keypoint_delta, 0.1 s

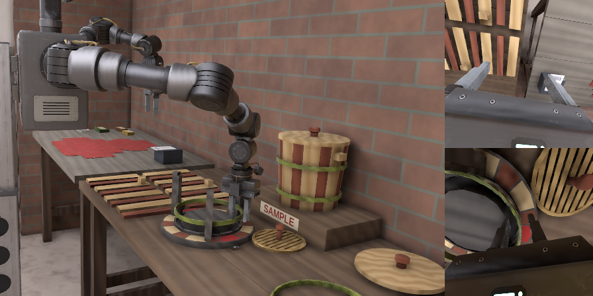R 78 462 1257, 1 100 0, 88 -1 -48, 36. L -304 232 1919, 0 100 0, -44 0 90, 110. Base. Camera 1311, 1 20 98, 100 -6 0

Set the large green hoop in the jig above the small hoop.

R500485498501500501500500499 L500500500
